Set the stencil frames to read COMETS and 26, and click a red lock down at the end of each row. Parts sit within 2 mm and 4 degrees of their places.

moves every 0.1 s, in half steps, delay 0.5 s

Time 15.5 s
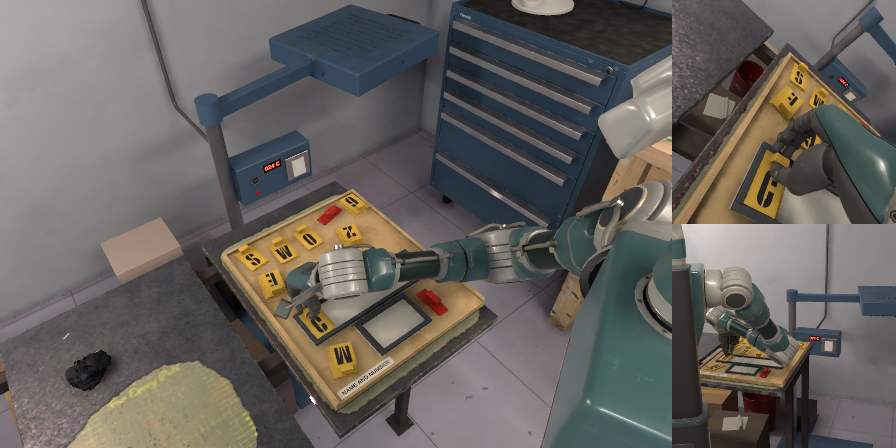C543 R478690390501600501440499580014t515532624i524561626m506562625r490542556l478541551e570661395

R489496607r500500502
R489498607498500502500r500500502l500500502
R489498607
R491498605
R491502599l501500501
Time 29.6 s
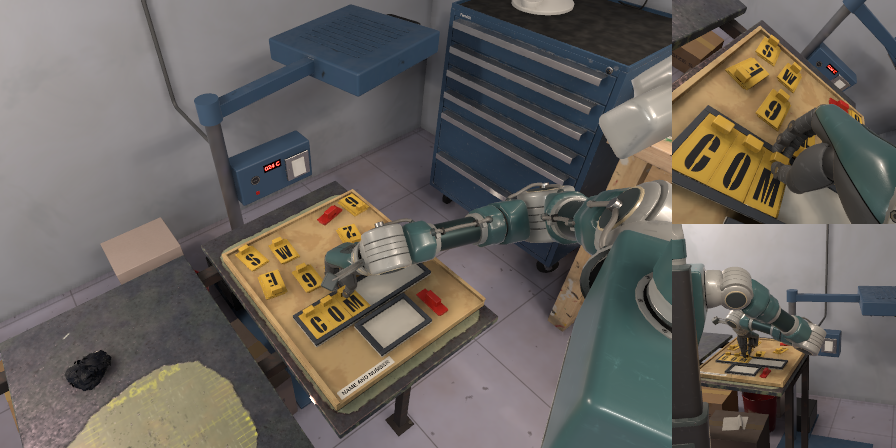C543 R495691402499600500442500581007t515536624i523558626m507559625r490542556l478542550e589649409

R494468498t501488500i500510500r500499503
R462460500500506500500t500493500i500506500r500498507l501498506
R428462504500514500500i500501500r500500504l501499503
R404476505500518498500t500501500r500500504
R396492507500520498500l500500502e387506474
R400500507500520500500r500500502
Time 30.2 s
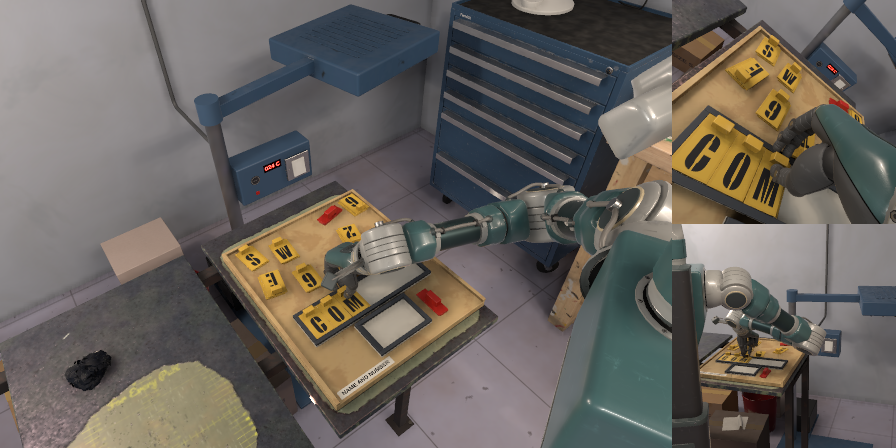C543 R495690402499600500442500581018t515531624i523564625m507564625r490542556l478541551e589649409

R412504506502518500500r500500502
R436512503502512500500l500500502
R462516502502508502500r500499501
R484512501r500499501
R498504498
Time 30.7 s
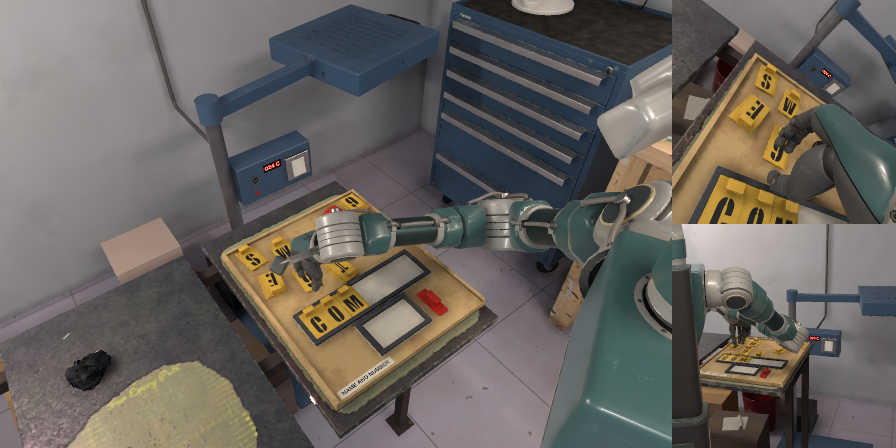C543 R476683403500600499452501588029t515525624i523569625m507569625r490541563l479540556e567651405

R502500496500500500500
hold
Rt500501500i500497500m500497500
R500510498t500504500i500495500m500495500
R500520498i500495500
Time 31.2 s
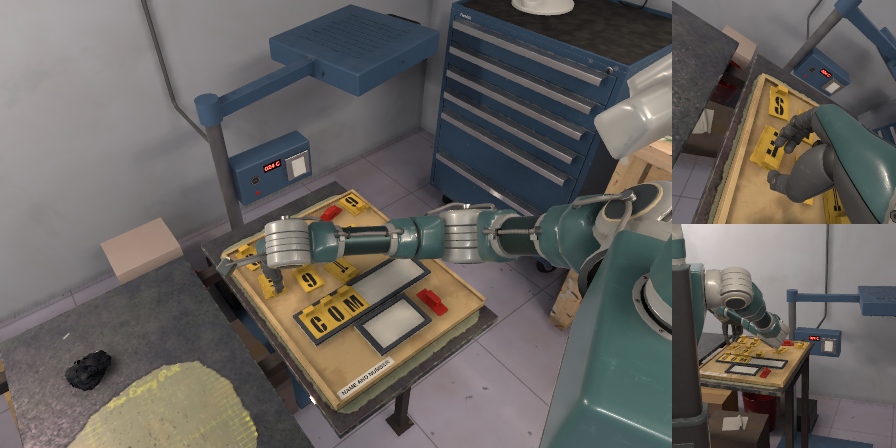C543 R461686405501600500462500592029t515525624i523569625m507569625r490540566l478540559e552651398

R500524498t500503500i500495500m500495500
R500520498t500503500i500495500m500495500
R502514498t500503500i500495500m500495500
R502506498t500503500i500494500m500495500
Rt500503500i500494500m500495500
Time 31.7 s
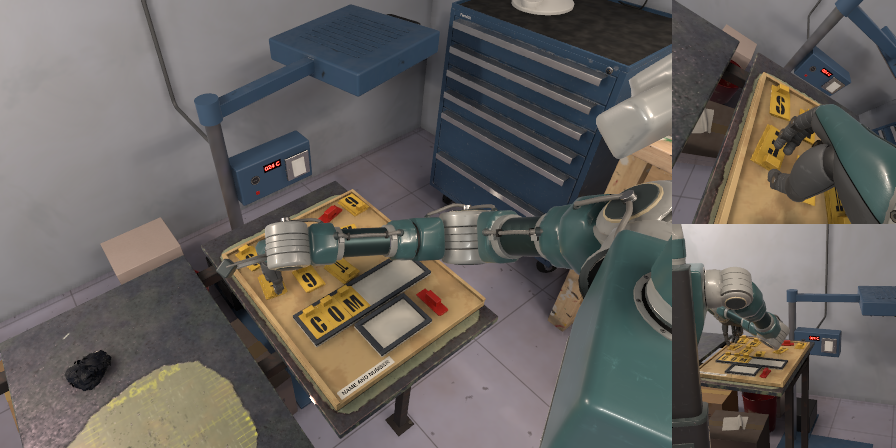C543 R461687405501600500462500592023t515527624i523565626m507565625r490540566l478540559e552651398

Rt500503501i500494500m500495500
Rt500499501i500499500m500495500
R500496496t500505498i499496498m499498498
R500484496t501513496i499494497m499496497r500500497l501500498
R504466498500494500500t502519493i499492496m499494496
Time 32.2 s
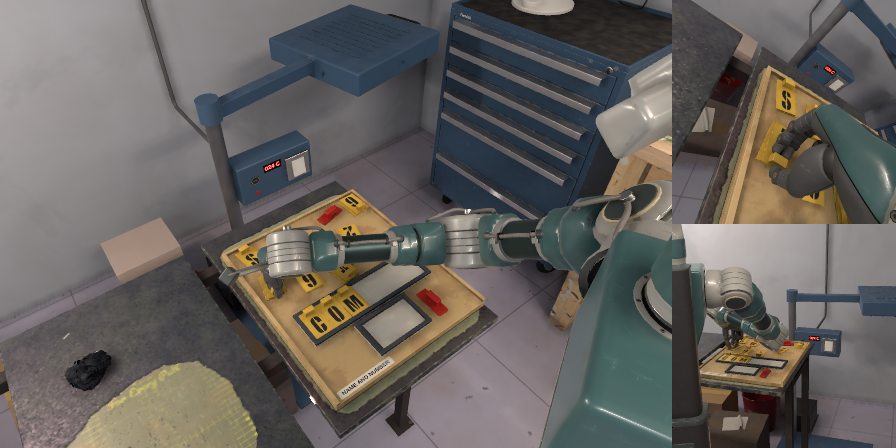C543 R461691405501600500462500592011t515531624i523557626m507557625r490540566l478540559e552653397

R516448499500466500500t502517494r500500497l501500497e532476540
R530444501498434500500t502517494i498491497m500492496r500500497
R542460502498412500500t502516495l500500498
R546482502496400498500r500500497l500500498
R546494502496396498500
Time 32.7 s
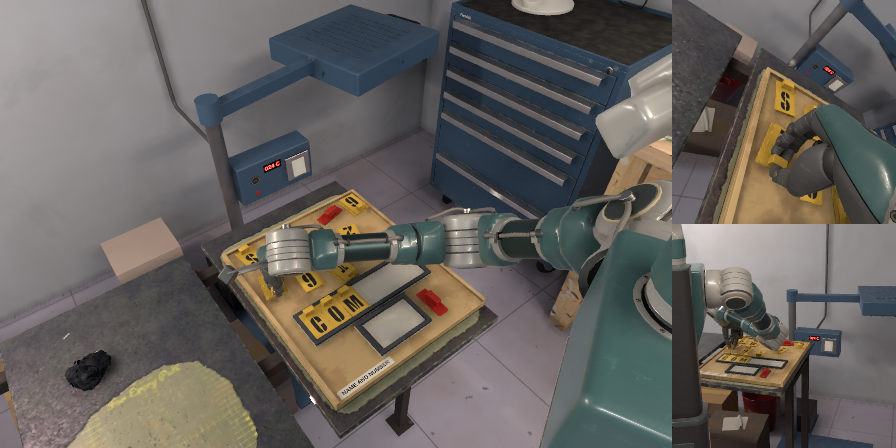C543 R461689405501600500461501592008t515532624i524555625m506556625r490540564l479540558e552653397

R546498502496396500500r500500497l500501498
R544500500494400502500e562442537
R542498502494406502500r499501498l500501498
R540498504494410502500
R540498502494410502500
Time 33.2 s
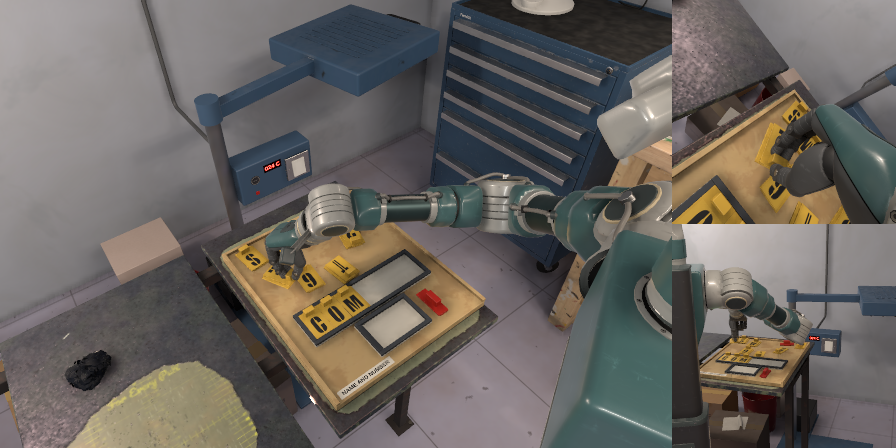C543 R471680406503600498407503537007t515533624i524555626m507555625r491540560l479540554e574642413

R540498502494408504500r500501499l500501499
R542498502494402504500
R546500502494396502500
R546498502492394502500r500502499l500500499
R546498502492396502500e440488499
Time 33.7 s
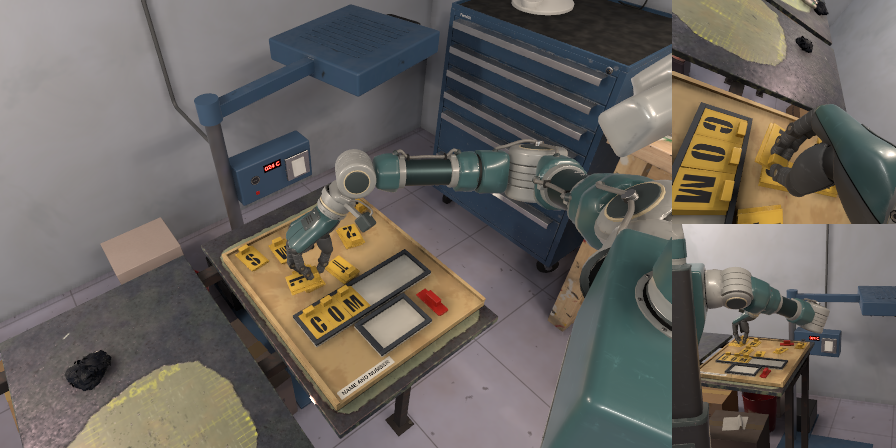C543 R482680407504600497412502453007t515533624i524555626m507555625r490541557l478541552e582632419

R546498502494396502500e444482499
R546502502494398502500e448478499
R542510500494404502500e456466504
R536520500494422502500e466462508
R524528499496452500500e478480501
